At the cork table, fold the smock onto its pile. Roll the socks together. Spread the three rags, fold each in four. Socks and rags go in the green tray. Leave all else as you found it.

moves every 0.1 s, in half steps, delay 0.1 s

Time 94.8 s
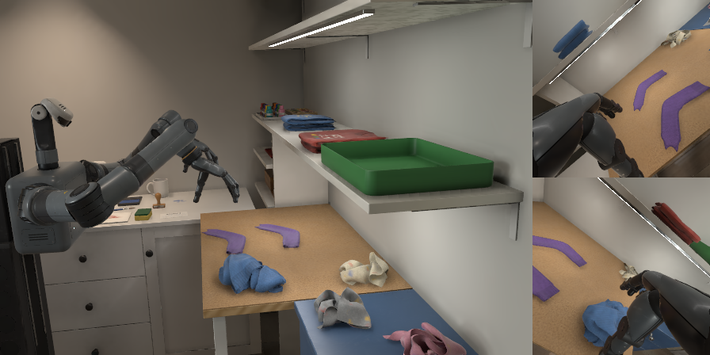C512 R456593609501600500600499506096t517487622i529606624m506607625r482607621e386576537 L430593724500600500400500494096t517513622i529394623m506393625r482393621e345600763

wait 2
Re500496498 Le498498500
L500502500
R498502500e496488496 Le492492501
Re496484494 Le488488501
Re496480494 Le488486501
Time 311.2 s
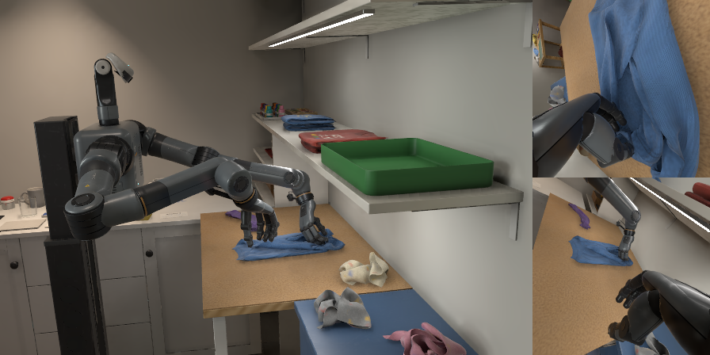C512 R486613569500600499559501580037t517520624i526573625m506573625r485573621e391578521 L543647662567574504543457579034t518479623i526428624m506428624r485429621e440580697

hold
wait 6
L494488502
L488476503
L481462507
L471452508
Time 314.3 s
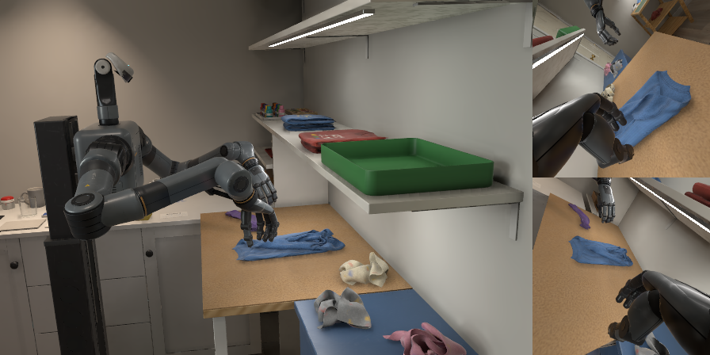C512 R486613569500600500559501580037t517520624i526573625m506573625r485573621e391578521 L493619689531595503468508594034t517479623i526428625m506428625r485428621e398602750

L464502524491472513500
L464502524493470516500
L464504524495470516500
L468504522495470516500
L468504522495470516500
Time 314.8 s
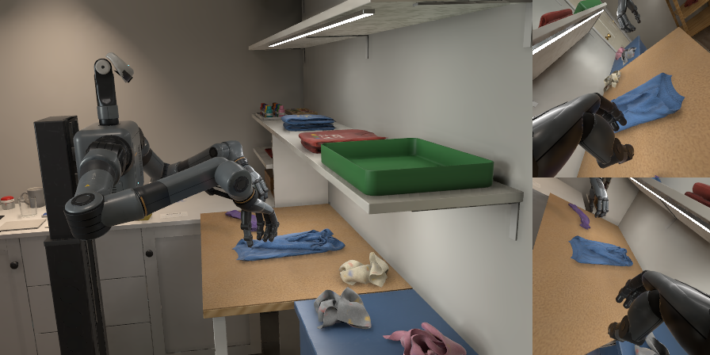C512 R486613569500600500559501580037t517520624i526573625m506573625r485573621e391578521 L481620696515599502439508579034t517479623i526428625m506428625r485428621e387605753

L471504520497472514500
L475506518497476514500
L479504515497480512500
L485504511499484510500
L489504507500488506500
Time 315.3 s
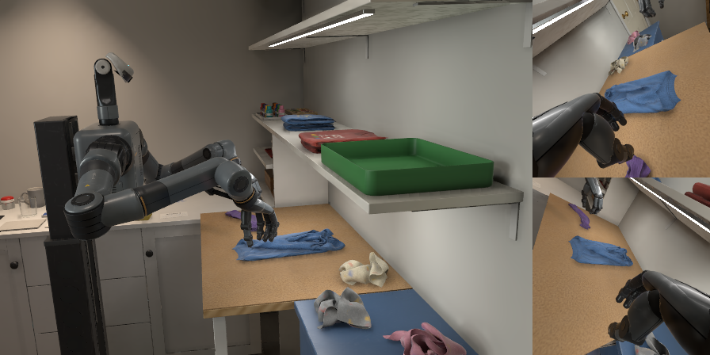C512 R486613569500600500559501580037t517520624i526573625m506573625r485573621e391578521 L474622701503600500422502562034t517479623i526428625m506428625r485428621e380606754

hold
hold
hold
R499502508500502500500t500495500i500505500m500505500r500505500 L500500496500498502500t500506500i501494500m500494500r499494500
R497504518500506500500t500492500i501508500m500508500r499508500 L501500492500494502500t500509500i501491500m500491500r499491500
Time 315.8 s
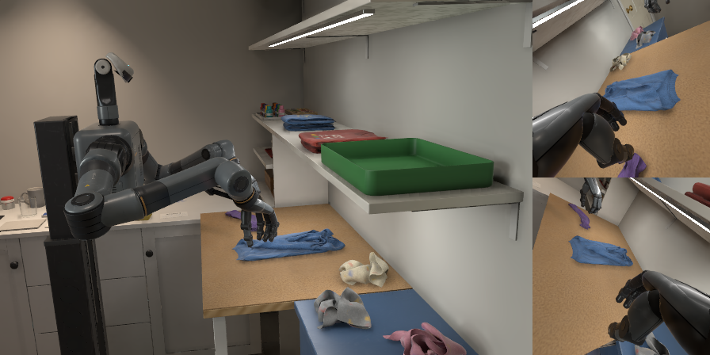C512 R486613569500600499560501580037t517520624i526573625m506573625r485573621e391578521 L473622702500600500419500559035t517479623i526428625m506427625r485428621e379606754

R494506530500508500500t500493500 L501502486500492500500
R493508538500510500500 L499502482500490500500
R493512548500512500500 L499504478500486500500i500499500m500499500
R490516555500514498500 L500506474500484500500
R490518557500516498500 L500508472500484500500
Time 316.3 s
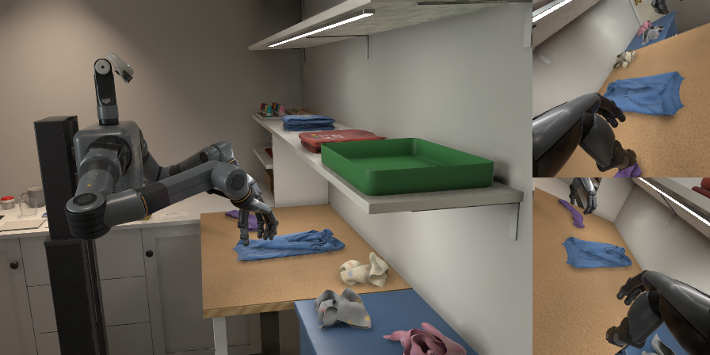C512 R485615577499600499566501575052t517513624i527581625m506581625r484581621e391578521 L473623698500600500414500552052t517487623i527419625m506419625r484419621e381607752

R490520557502514500500 L500510472500484500500
R490520557502514500500 L500514472500486500500
R492520556500514500500 L500514472500486500500
R492522556500512500500 L498516470500486500500
R492524558500512498500 L498516470500486500500
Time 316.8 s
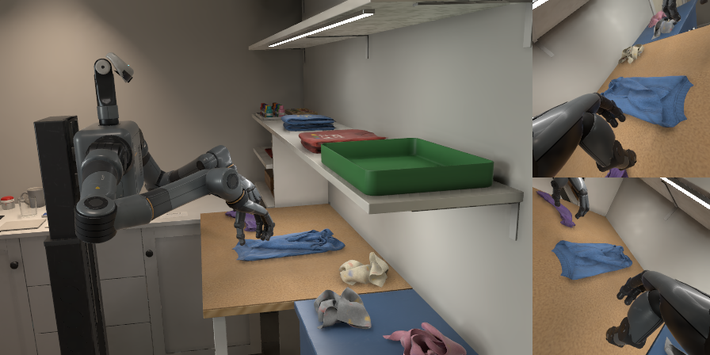C512 R482621595499600500577501564052t517513624i527581625m506581625r484581621e394580522 L473626689499600500407499537052t517488623i527419625m506419625r484419621e383611748

R490526557500512498500 L498518472500488500500
R490526555500512500500 L500518472502488500500
R492528554502512500500 L500520472502488500500
R492528554502510500500 L498520470500488500500
R492528554500510500500 L498522470500490500500
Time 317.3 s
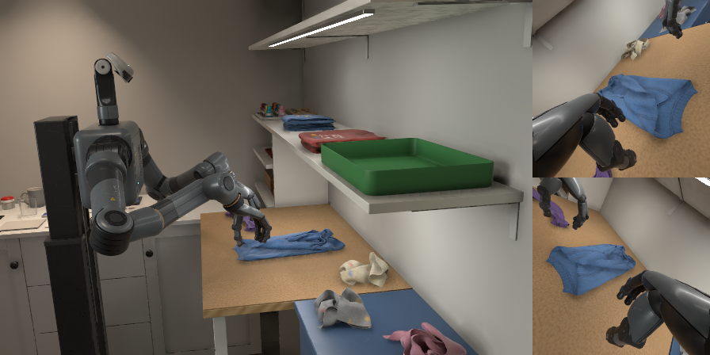C512 R480628610500600500584500555052t517513624i527581625m506581625r484581621e401590528 L473631682499600501403499526052t517488623i527419625m506419625r484419621e385615742

R492528554500510500500 L498522472500490500500
R492528556500508500500 L498522472500490498500
R492528556500508498500 L498522470500492498500
R492528554500508498500 L496524468500492500500
R492530552500508500500 L496526470500492500500
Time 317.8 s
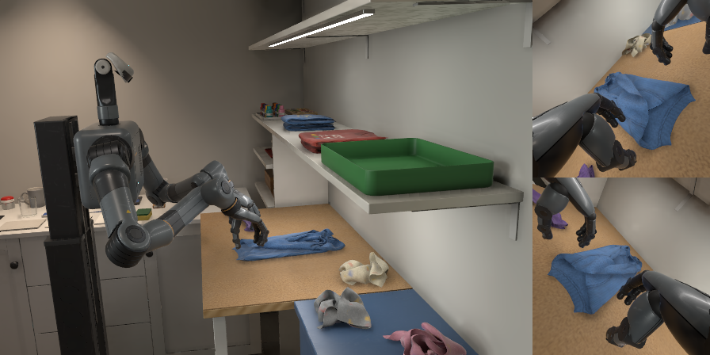C512 R479636623500600500588500548052t517513624i527581625m506581625r484581621e407603538 L473637674500600500402500517052t517488623i527419625m506419625r484419621e386619736

R495536546500506500500 L498532474500494500500
R495542538500504500500 L497538478500496500500
R497542522 L497536486
R497538508 L498534496500498500500
R500532500 L500526500
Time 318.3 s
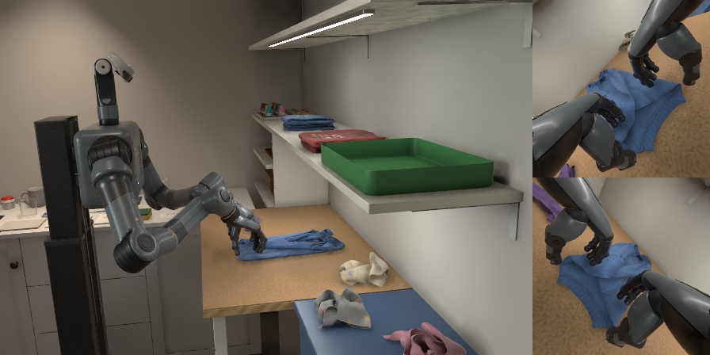C512 R477647634500600500590500543052t517513624i527581625m506581625r484581621e409611547 L472647668499600500401499512052t517488623i527419625m506419625r484419621e385622731

R500524498 L500518502
R500512500
hold
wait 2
L500502500
R500502500 L500504500
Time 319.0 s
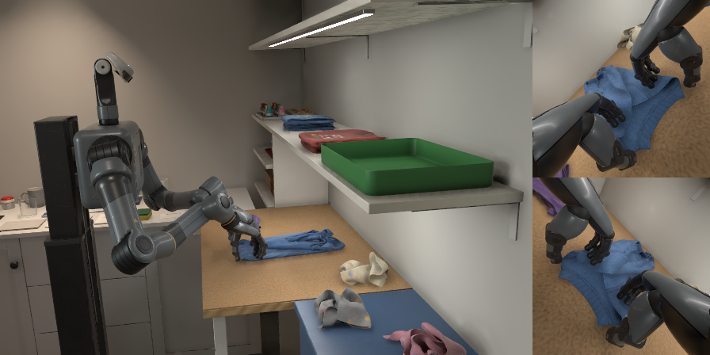C512 R477651634500600500590500543052t517513624i527581625m506581624r484581621e407612548 L472650668499600500401499512052t517488623i527419625m506419625r484419621e384622731

R500504500 L500506500
L500506500
R498504500 L498506500
hold
R500504500 L500506500
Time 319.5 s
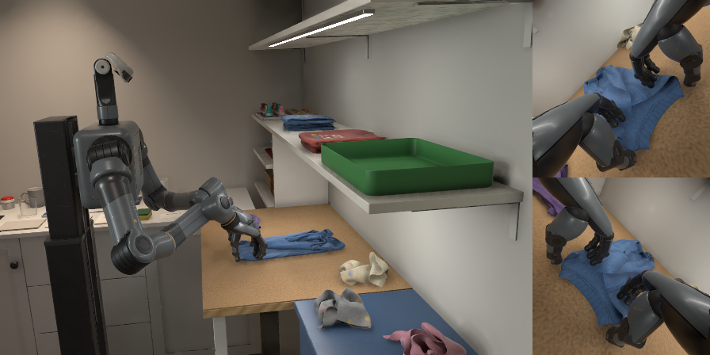C512 R477651634500600500590500543052t517513624i527581625m506581624r484581621e407612548 L472650668500600500401500511052t517488623i527419625m506419624r484419621e383622731

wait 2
Rt500502500i500499500r500499500 Lt500498500i500501500m500501500r500501500
Rt500506500i500495500m500495500r500495500 Lt500494500i500505500m500505500r500505500
hold
Rt500505500i500495500r500495500 Lt500495500r500505500
Rt500504500i499495500m500495500r500495500 Lt500496500i500505500m500505500r500505500
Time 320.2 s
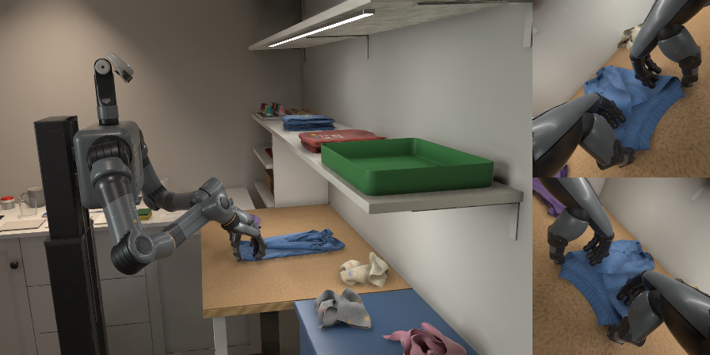C512 R477651634501600500590499543045t517517624i526578625m506578624r485577621e407612548 L472651668500600500401500511045t517483623i526421625m506422624r485423621e383622731

Rt500504500i499495500m500495500r500495500 Lr500505500
Rt500504500i499494500r500495500 Lt500497500i500505500m500505500r500505500
Rt500504500i499494500m500495500r500495500 Lt500497500i500505500m500505500r500505500
Rt500504500i499493500m500495500r500495500 Lt500496500i499505500m500505500r500505500
Rt500504500i499493499m500495500r500495500 Li499506500m500505500r500505500
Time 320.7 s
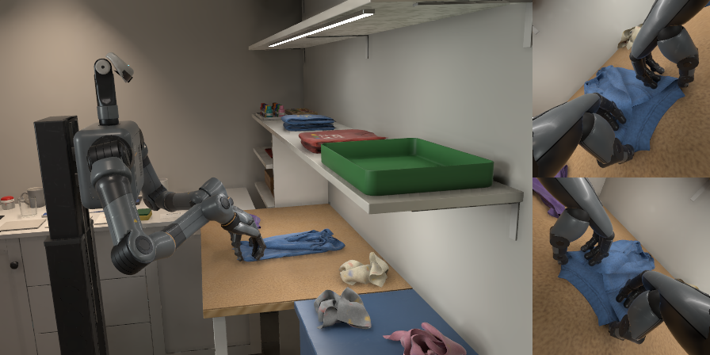C512 R477651635501600501590499543034t517523624i526574625m506573624r485569621e407612548 L473651668500600500401500511036t517478624i526424625m506427625r485430621e383622731

R498506498t500505500i499492499m500495500r500495500 Lt500496500i499506500m500505500r500505500
Rt500505500i499492499m500495500r500495500 Lt500496500i499507500m500505500r500505500
R498504498t500505500m500495500r500495500 Lt500496500i499507499m500505500r500505500
Rt500505500i499494500m500495500r500495500 Lt500496500i500503499m500505500r500505500
Rt500505500i499494500m500495500r500495500 Lt500496500m500505500r500505500
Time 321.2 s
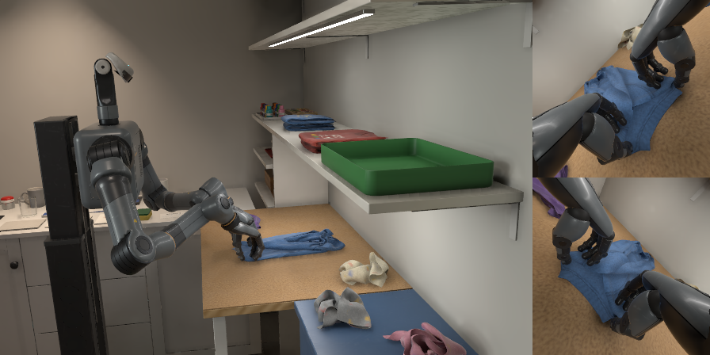C512 R477651635501600501590499543021t517529624i525567625m506567625r486562621e407612548 L473650668500600500401500511025t517473624i526428625m506433625r486438621e383622731

Rt500505500i499494500m500494500r500495500 Lt500496500m500506500r500505500
R498506498t500505499i499492499m500494499r500495500 Lt500496500m500506500r500505500
Rt500506499i499491499m500493499r500495500 Lt500496500i500500501m500506499r500505500
Ri499491499m500493499r500495500 Lt500496500i500500501m500502499r500505500
Ri500497499r500495500 Lt500496500r500505500
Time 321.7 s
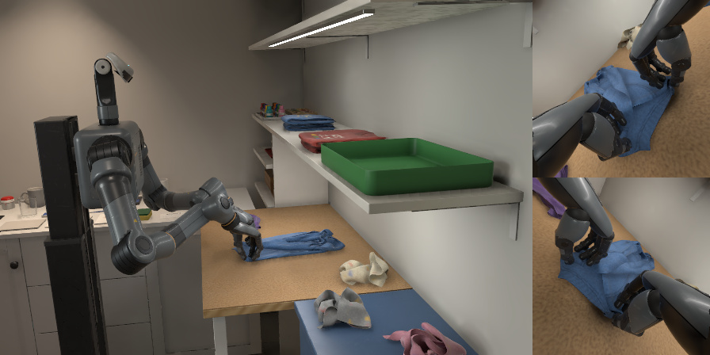C512 R477651635501600501590499543008t517536623i525560626m506561625r487554621e407612548 L472650668500600500401500512017t517467624i526429625m506438625r487445621e383622731

Rt499503500m500494499r500495500 Lt500496500r500506500
R498506498t499504500m500494500r500495500 L498504500t500496500i500500499
L498506500t500496500
Rt500505500m500500499 Lt500496500r500502500
Rt500506500 Lt500496500
